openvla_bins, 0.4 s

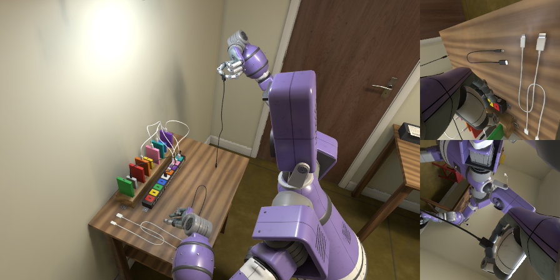R 47 -244 992, -74 58 -36, 67 52 -53, 4, tips 18 33 107, 18 59 108, 6 45 63, -10 43 56. L -154 307 1007, -87 11 48, -48 7 -88, 20, tips 15 -29 125, 24 -64 125, 6 -64 125, -10 -40 66. Base. Camera 1049, 8 -74 -66

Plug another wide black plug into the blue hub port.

129 125 125 126 122 126 0 128 128 128 128 128 128 128 128 128 128 128 128 128 128 128 128 128 128 53 128 128 128 128 128 128 128 128 128 128 128 128 128 128 128
